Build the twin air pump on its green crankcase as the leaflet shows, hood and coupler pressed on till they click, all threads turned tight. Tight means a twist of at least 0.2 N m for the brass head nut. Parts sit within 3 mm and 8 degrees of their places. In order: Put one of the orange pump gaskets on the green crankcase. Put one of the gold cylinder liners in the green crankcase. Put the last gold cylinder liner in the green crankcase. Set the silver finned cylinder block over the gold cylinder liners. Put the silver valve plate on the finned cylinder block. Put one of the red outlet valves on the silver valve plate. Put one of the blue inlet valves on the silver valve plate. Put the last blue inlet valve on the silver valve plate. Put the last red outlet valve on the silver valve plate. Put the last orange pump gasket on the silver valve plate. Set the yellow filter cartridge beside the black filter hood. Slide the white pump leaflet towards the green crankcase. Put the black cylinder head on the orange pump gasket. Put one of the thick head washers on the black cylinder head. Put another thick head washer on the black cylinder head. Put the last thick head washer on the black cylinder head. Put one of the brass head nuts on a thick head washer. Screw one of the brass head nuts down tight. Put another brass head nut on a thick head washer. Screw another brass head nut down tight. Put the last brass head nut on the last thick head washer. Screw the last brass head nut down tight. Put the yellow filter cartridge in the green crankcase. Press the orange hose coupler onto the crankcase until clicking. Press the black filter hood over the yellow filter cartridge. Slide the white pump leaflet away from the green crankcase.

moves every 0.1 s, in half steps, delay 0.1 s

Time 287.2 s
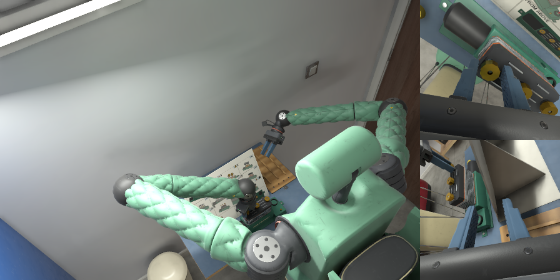C550 R539860520447550431452550572035e684795521 L510874446500600500545500589032e405760412

L502498497502388501500
L501498498502390501500
L499500497500392500500e491560463
L499498497500390500500
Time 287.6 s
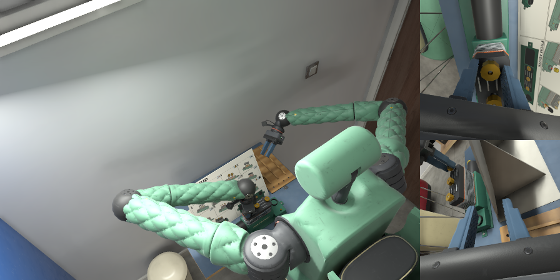C550 R539860520447550431452550572035e684795521 L510874446500600500467500594032e402773404

L499498497502390501500e495552468
L499498497502390501500
L499498497500390500500e500550468
L501500496501390498500
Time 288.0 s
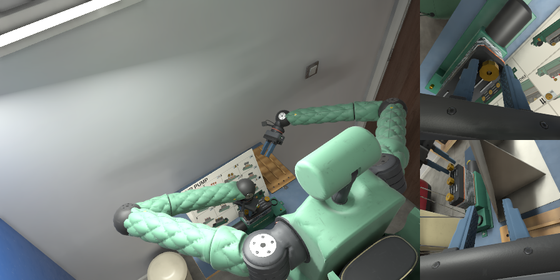C550 R539860520447550431452550572035e684795521 L510873447500600500409500541032e400785396

L499500497502390501500e504552469
L499500497502388501500
L501498498500392500500e506548473
L501498496500390500500
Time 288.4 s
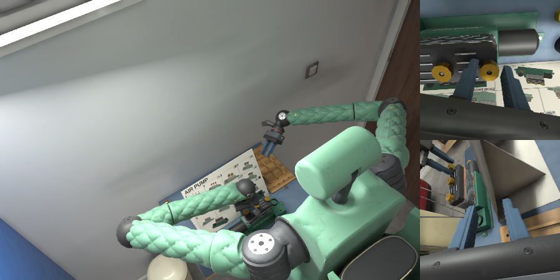C550 R539860520447550431452550572035e683795521 L510874447500600500407500463032e401796389

L499498497500388500500e510550471
L499498497500390500500
L499498497500388500500e513550473
L501500496500396500500
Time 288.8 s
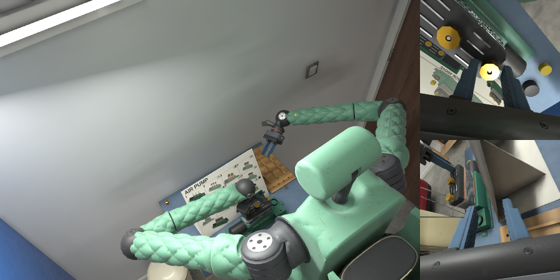C550 R539860520447550431452550572035e683795521 L510873447500600500463500407032e403807382

L499500497502432501500
L499498497
hold
L499498497500500500468
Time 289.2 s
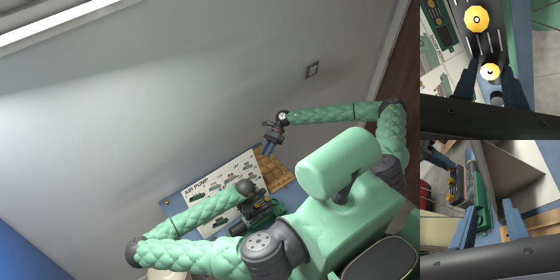C550 R539860520447550431452550572035e684795521 L510874447500600500511500401032e405814378

L499498497
hold
hold
hold
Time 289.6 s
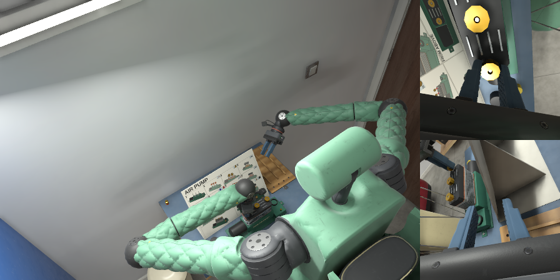C550 R539860520448550431452550572035e683796521 L510874447500600500512500401023e405814378

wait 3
L501498496500546500500e493474517
L501498496500590500500
L501498496500608500500e485444536
L501498496500612500500
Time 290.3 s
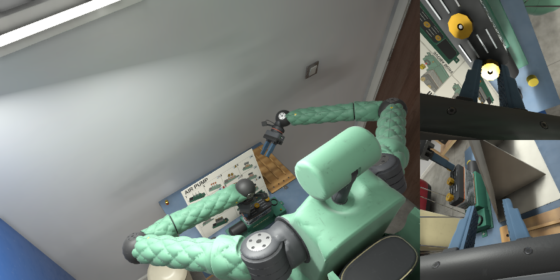C550 R539860520447550431452550572035e683795521 L510874447500600500472500404023e404810380

L501498496500612500500
L501498496500612500500e491446535
L501498496500614500500
L499498494500612500500e494444534
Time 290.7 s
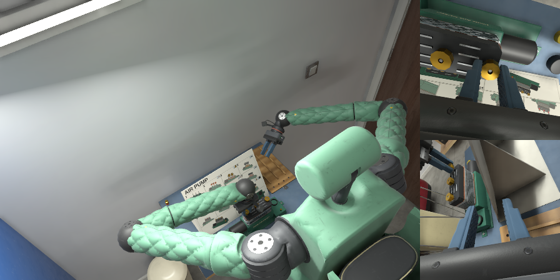C550 R539860520448550431452550572035e684795521 L510874447500600500407500463023e401796389

L499498494500612500500
L499498494500612500500e499442538
L499498494500612500500
L499498494500614500500e504440541
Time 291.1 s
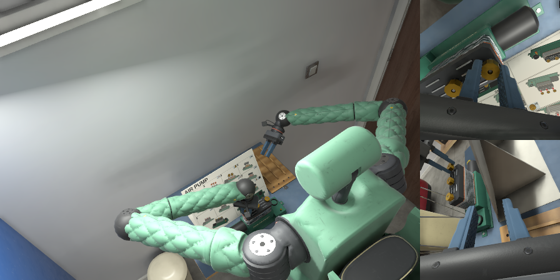C550 R539860520447550431452550572035e684795521 L510874447500600500405500532023e400788394

L499498494500612500500
L499498494502610501500e505438539
L497498493502612501500
L498498496502610501500
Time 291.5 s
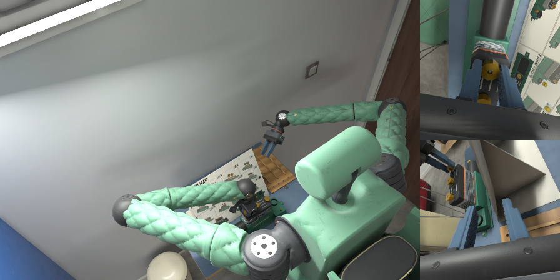C550 R539860520448550431452550572035e683795521 L511874447501600500458500591023e401776402

L498498496502612501500e516436544
L498498496502612501500
L498498496502610501500
L498498496502610501500e526436547
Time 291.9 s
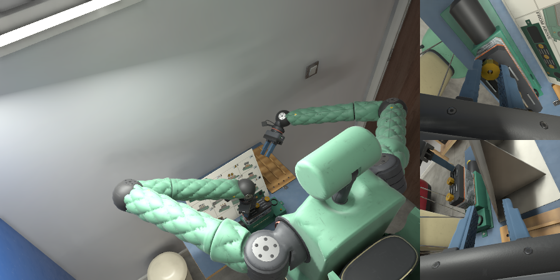C550 R539860520448550431452550572035e683795521 L510874446501600500537500593023e404763410

L498498496502610501500
L497498498502612501500e534430550
L498498499502610501500
L498498499502612501500e542428552
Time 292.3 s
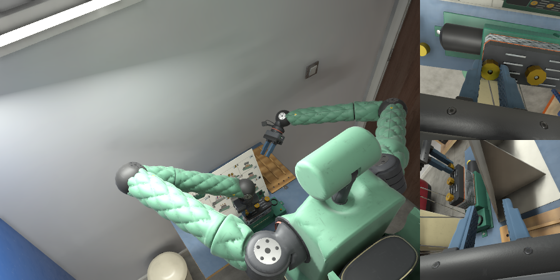C550 R539860520447550431452550572035e684795521 L510874446500600499596500528023e411746422

L499498497502610501500
L499498497502610501500e555430554
L501498498502612501500
L501498498502602501500e565434554
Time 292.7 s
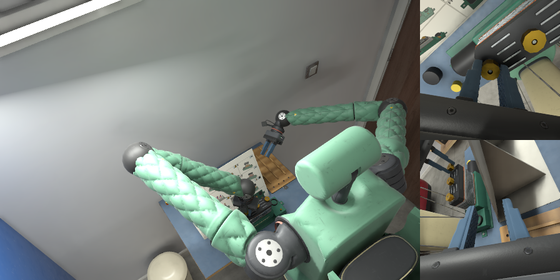C550 R539860520448550431452550572035e683795521 L510874446500600499587500450023e422731433

L501498498502564501500
L501498498501526498510
L502498497501504498509
hold
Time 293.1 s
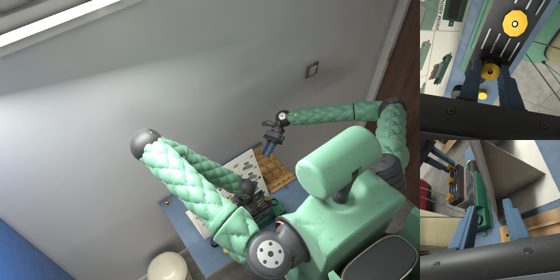C550 R539860520448550431452550572035e683795522 L510874446500600499569500427023e427725436

hold
hold
hold
L499500497500456500500
L499500497500410500500e451558462
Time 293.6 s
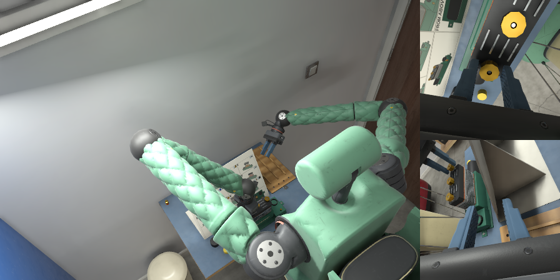C550 R539860520447550431452550572035e684795521 L510874447500600500569500427032e427726437

L496500495500390500500
L498498496500392500500
L499498497500390500500e455574453
L501498498502390501500
